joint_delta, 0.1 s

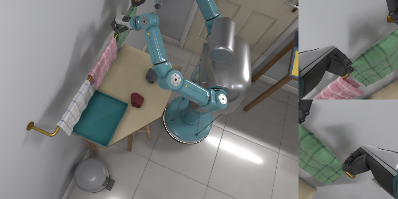R joints 145 34 -99 89 -103 86 -115, 585 -204 1284, 28 -8 -96, 93 -23 29, 0, tips 16 41 124, 22 54 125, 4 53 124. L joints 126 5 -72 58 67 -79 40, 638 -9 1284, 28 -7 -96, -93 23 -29, 0, tips 15 -40 123, 21 -53 126, 4 -55 125. Torso joints 258. Base. Camera 464 761 2213, -3 -41 -91, -99 -14 10

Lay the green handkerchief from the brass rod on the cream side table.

R503498502496503503496500t500509497i499492497m500498499 L504498502494502498496500t501492498i499508497m500502499
